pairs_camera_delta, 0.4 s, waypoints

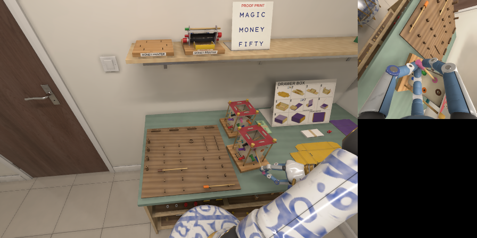R 381 232 676, -60 24 76, -12 -97 21, 5, tips 0 -7 146, 17 10 145, -5 3 146. Base. Head -2 43. Camera 1563, 0 -73 -68

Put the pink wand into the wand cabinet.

position x=+0 y=-8 z=+9 rotation rx=+0.0 ry=+0.0 rz=+0.0 grip=-5 thumb thumb_x=+0 thumb_y=+11 thumb_z=-6 index index_x=-14 index_y=-7 index_z=-7 middle middle_x=+15 middle_y=-9 middle_z=-10 | base forward=+0 left=+0 turn_left=+0.0 | head pan=-0.1 tilt=+0.0
